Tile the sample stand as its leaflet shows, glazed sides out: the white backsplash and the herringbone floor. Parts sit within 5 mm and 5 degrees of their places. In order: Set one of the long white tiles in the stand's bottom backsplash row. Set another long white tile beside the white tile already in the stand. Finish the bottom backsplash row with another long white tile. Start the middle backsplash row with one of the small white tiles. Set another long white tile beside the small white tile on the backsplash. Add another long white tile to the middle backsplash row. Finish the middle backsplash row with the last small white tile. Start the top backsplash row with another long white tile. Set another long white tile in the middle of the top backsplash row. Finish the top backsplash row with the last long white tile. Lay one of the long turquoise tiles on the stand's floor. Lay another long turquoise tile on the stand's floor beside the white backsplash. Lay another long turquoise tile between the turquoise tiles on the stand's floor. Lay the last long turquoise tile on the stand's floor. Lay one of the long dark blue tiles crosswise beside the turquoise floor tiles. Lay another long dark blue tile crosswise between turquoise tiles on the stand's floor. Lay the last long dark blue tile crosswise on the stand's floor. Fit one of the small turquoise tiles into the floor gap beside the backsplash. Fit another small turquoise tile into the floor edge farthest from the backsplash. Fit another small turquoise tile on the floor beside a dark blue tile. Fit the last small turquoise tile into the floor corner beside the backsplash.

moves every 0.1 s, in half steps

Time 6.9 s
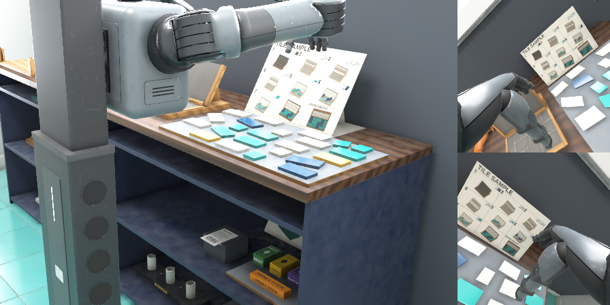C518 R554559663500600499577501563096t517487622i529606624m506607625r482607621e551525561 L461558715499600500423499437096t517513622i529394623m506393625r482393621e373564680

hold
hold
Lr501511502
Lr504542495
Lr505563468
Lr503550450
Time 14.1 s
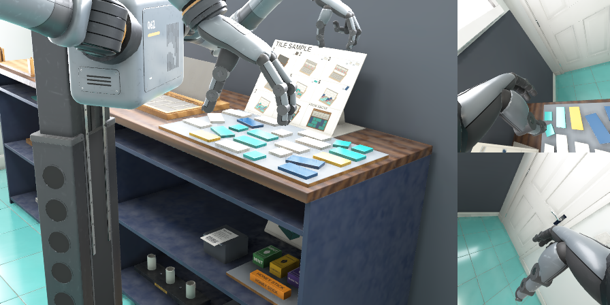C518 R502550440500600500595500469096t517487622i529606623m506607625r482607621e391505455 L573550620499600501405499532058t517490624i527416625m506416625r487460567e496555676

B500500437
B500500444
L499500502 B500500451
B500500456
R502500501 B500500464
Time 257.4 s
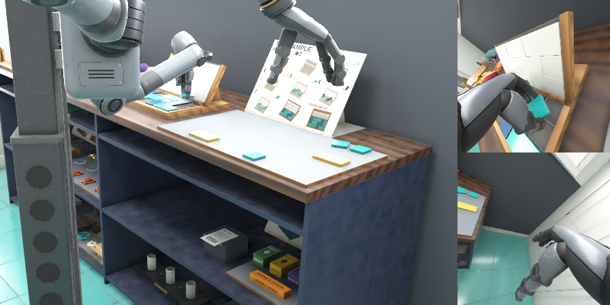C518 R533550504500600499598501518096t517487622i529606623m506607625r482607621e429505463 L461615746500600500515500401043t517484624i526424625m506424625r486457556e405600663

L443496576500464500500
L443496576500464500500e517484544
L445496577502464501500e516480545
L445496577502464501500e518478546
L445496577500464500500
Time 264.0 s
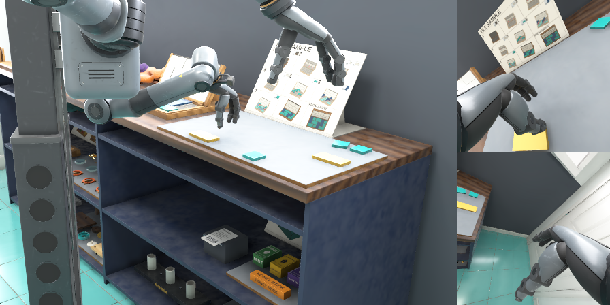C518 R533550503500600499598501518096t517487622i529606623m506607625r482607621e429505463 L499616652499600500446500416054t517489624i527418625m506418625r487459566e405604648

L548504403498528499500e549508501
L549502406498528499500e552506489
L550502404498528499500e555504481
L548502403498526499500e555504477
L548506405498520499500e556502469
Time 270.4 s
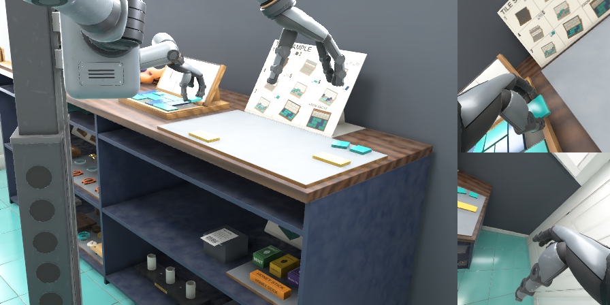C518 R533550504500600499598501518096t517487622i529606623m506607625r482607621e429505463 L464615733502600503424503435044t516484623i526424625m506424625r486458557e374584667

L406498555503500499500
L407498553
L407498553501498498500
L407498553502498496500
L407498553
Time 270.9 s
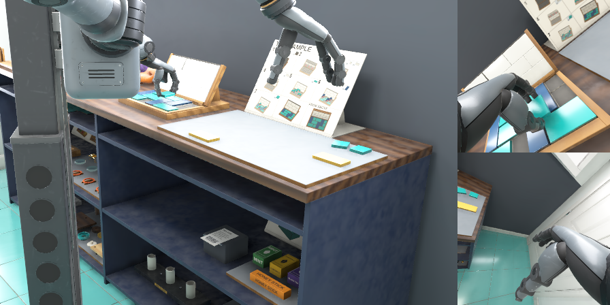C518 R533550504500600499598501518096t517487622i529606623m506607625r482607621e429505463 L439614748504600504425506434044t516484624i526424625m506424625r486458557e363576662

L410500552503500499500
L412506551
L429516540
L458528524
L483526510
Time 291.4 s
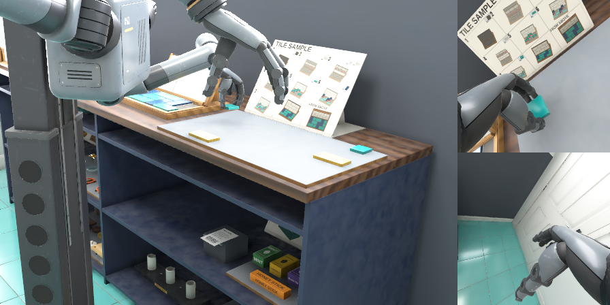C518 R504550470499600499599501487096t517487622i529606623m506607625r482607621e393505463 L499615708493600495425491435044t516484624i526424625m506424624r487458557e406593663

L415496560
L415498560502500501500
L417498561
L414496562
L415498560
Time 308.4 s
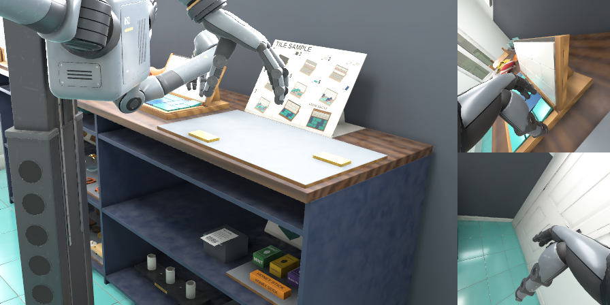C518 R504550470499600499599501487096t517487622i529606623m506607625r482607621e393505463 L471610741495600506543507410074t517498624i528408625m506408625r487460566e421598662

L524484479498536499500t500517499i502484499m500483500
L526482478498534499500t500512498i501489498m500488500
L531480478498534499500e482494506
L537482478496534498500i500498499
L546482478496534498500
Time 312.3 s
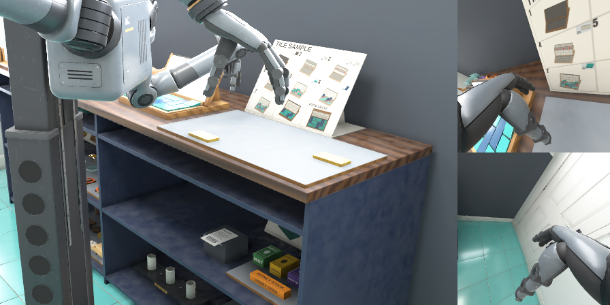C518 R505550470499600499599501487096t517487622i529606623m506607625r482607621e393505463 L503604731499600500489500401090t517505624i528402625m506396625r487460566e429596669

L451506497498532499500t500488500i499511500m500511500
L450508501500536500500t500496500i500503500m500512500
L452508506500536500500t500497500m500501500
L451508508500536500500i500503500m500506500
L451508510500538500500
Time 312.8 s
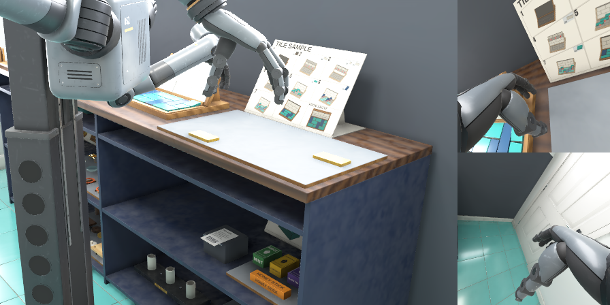C518 R504550470499600499599501487096t517487622i529606623m506607625r482607621e393505463 L490606732499600500458499409067t517493624i527411625m506409625r487460566e411594665

L451508510500538500500e435476491
L450508512500536500500
L450506512498536499500
L446508515498536499500
L432514520500524500500
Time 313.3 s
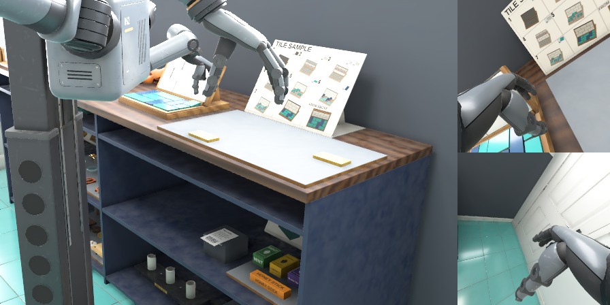C518 R504550470499600499599501487096t517487622i529606623m506607625r482607621e393505463 L476608735499600499429499430062t517493624i527414625m506413625r487460566e395587662

L419520523501512498500
L434526518
L461530512
L483522504499500502500
L496510500
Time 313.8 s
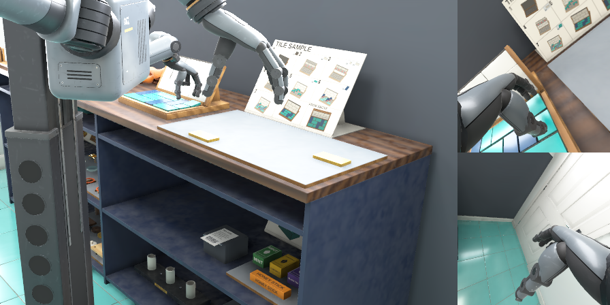C518 R504550470499600499599501487096t517487622i529606623m506607625r482607621e393505463 L462615739499600499425499434062t517493624i527414625m506413625r487460566e388585656

L500504500
hold
hold
hold
hold
Lt500506500i501494500m500494500
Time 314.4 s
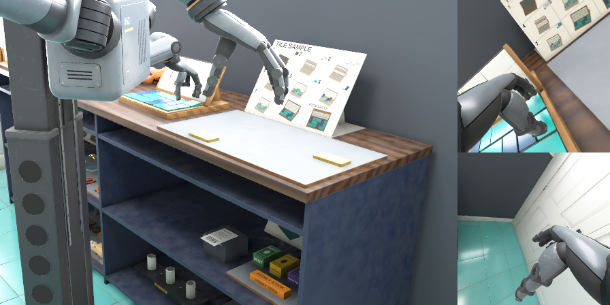C518 R504550470499600499599501487096t517487622i529606623m506607625r482607621e393505463 L462615739499600499425499434063t517493624i527414625m506413625r487460566e388585656

Lt500512500i501488500m500489500
Lt500514500i501487501m500484500
Lt500512499m500488500
Lt500507499i500496500
Li500496499
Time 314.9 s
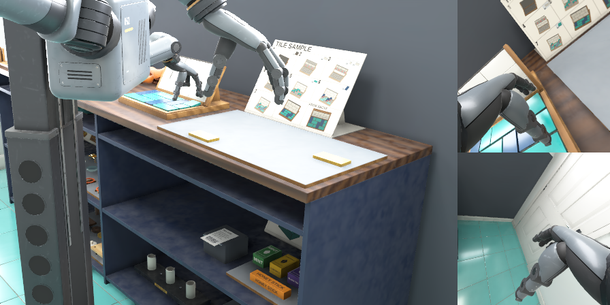C518 R504550470499600499599501487096t517487622i529606623m506607625r482607621e393505463 L462615739499600499425499434096t517510623i529398625m506396625r487460566e388585656

hold
hold
L500504500
L502510501
L501514503
L499516502
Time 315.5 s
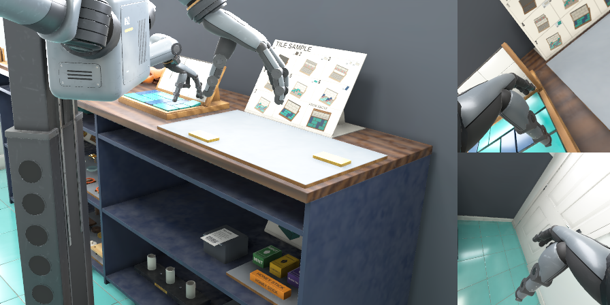C518 R504550470499600499599501487096t517487622i529606623m506607625r482607621e393505463 L462617739499600499425499434096t517510623i529398625m506396625r487460566e388585656

L500514500
L500512500
hold
L498504499
L497502497
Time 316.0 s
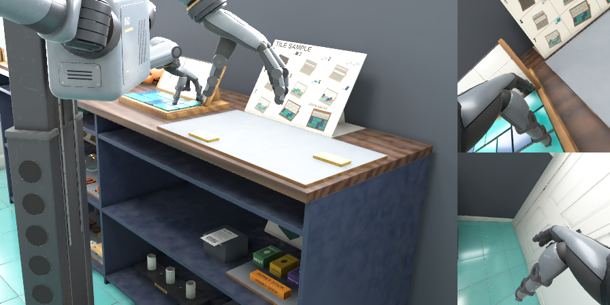C518 R504550470499600499599501487096t517487622i529606623m506607625r482607621e393505463 L462619739499600499425499434096t517510623i529398625m506396625r487460566e389586655

L495502496
hold
L496500498
L496496498
L498490499
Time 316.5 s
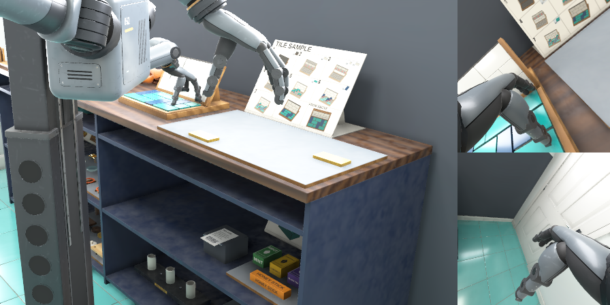C518 R504550470499600499599501487096t517487622i529606623m506607625r482607621e393505463 L461620738499600499425499434096t517510623i529398625m506396625r487460566e388586654

L501488498
hold
L500498500
Lt500494501i500501500m500502500
Lt500488501i499507500m500507500
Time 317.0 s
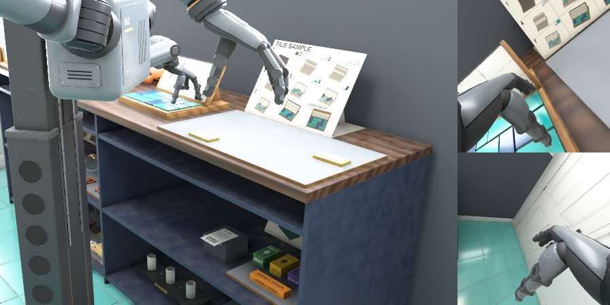C518 R504550470499600499599501487096t517487622i529606623m506607625r482607621e393505463 L461618738499600499425499434096t517510623i529398625m506396625r487460566e388585655

Lt500486501i499510500m500511500
Lt500489500m500511500
Lt500491500i499508499m500511500
Lt500495500i499507500m500505500
Li500503500m500505500
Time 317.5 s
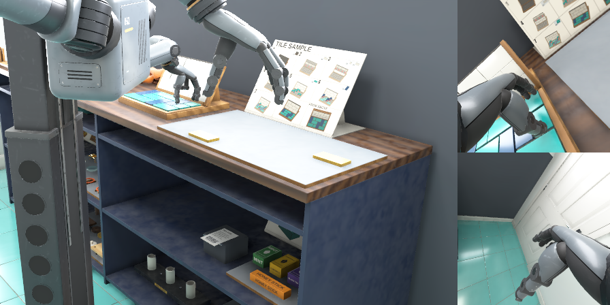C518 R504550470499600499599501487096t517487622i529606623m506607625r482607621e393505463 L461618738499600499425499434063t517492624i527413625m506412625r487460566e388585655

Li500499500m500501500
Lt500496500i500501500m500502500r500500499
Lt500502500i500499500r500499500
Lt500498500i500501500m500503500
Lt500501500m500502500r500500501
Lt500499500i500500499
Lt500495499i500502499m500503499r500500499
Lt500490499i500504500m500505499r500500497
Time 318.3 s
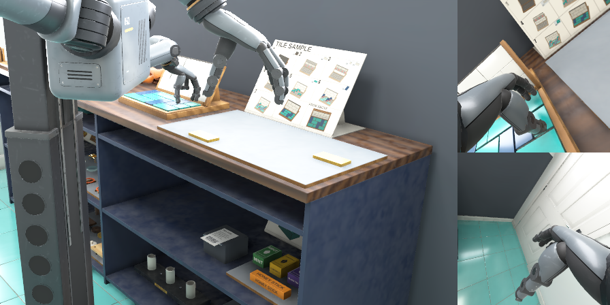C518 R504550470499600499599501487096t517487622i529606623m506607625r482607621e393505463 L461618738499600499425499434058t517490624i527414625m506416625r487460567e388585655

Lt500502500i500501501m500499500r500500501
Lr500500501
Li500499500
Lm500499500
L500498500t500499500i500501500m500502500
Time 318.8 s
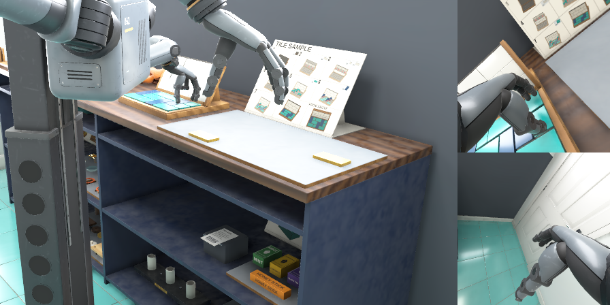C518 R504550470499600499599501487096t517487622i529606623m506607625r482607621e393505463 L461618738499600499425499434058t517490624i527416625m506416625r487460566e388585655

L503482499t500497500m500502500
L512464498t500493500i500502500m500503500r500500498
L541454495t500499500i500500499m500501500r500500501
L571452490t500499500i500501500m500501500r500500501
L589456489t500507501i501495501m500495501r500500501
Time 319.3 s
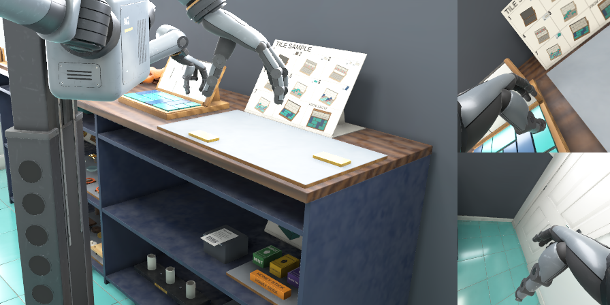C518 R504550470499600499599501487096t517487622i529606623m506607625r482607621e393505463 L472608736499600499425499434053t517487624i527417625m506418625r487460567e391585661

L594458487t500518500i501485501m500483501
L596458487t500522499i502479499m500477500
L594458487t500519497m500481499
L592460486i501492498
L588462486
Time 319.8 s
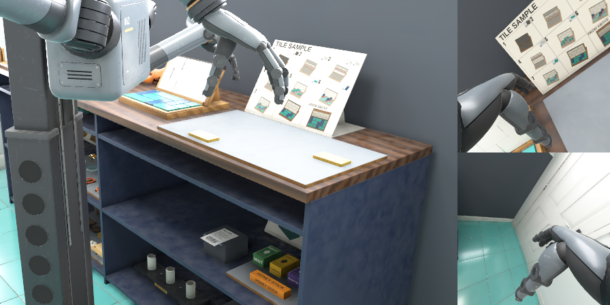C518 R504550470499600499599501487096t517487622i529606623m506607625r482607621e393505463 L497597733499600499425499434096t517512622i529395624m506393625r487460567e406585676

L569470489
L548478494
L523488496
hold
hold
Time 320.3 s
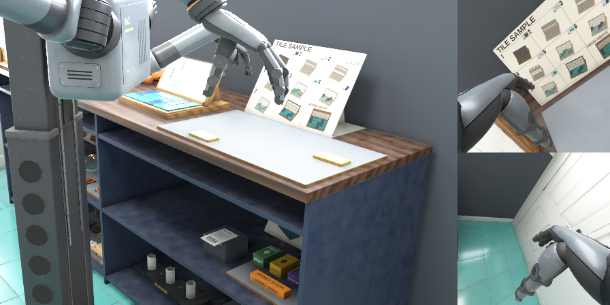C518 R504550470499600499599501487096t517487622i529606623m506607625r482607621e393505463 L506593732499600500425499434096t517513622i529394624m506393625r487460567e415584682

L500500500
hold
hold
L501500498
hold
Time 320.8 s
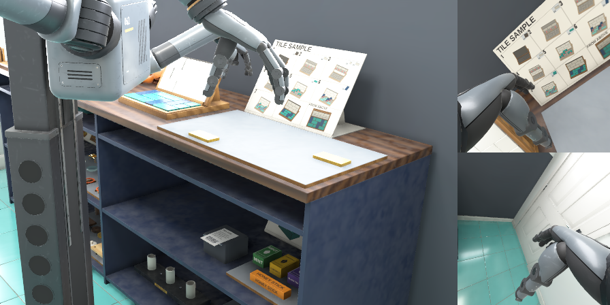C518 R504550470499600499599501487096t517487622i529606623m506607625r482607621e393505463 L506593731499600500425499434096t517513622i529394624m506393625r487460567e415584682

hold
hold
hold
hold
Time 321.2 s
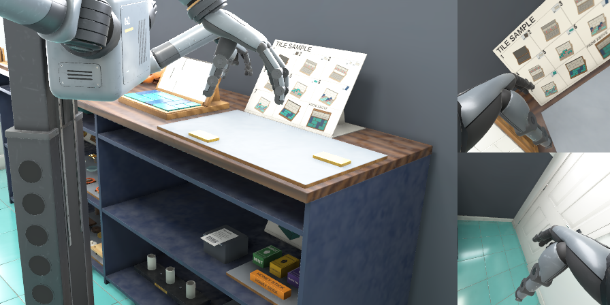C518 R504550470499600499599501487096t517487622i529606623m506607625r482607621e393505463 L506593731499600500425499434096t517513622i529394624m506393625r487460567e415584682

hold
hold
hold
hold
hold
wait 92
done
